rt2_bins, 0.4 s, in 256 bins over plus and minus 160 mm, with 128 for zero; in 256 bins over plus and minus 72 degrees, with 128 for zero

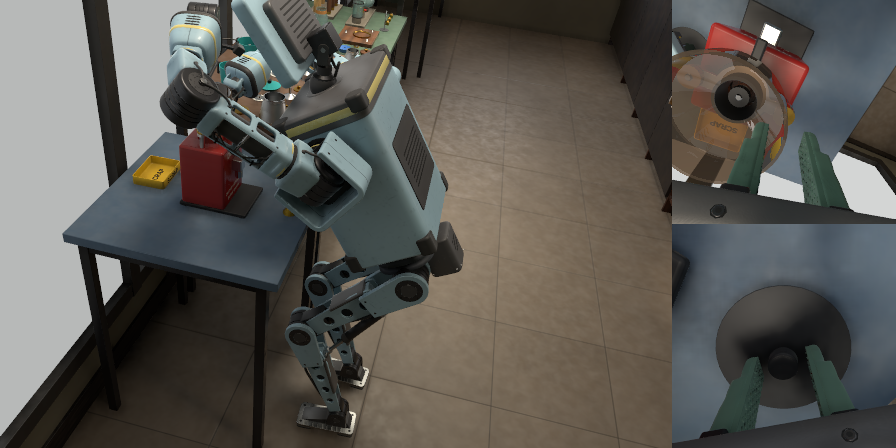R 484 -183 789, 0 1 -100, 71 -70 -1, 38. L 433 52 1104, 1 0 -100, -19 98 0, 28. Base. Camera -181 1442 1837, 14 -79 -59, -97 -23 9

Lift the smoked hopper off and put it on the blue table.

0 128 128 128 128 128 128 167 128 128 117 128 128 128 190 128 128 128
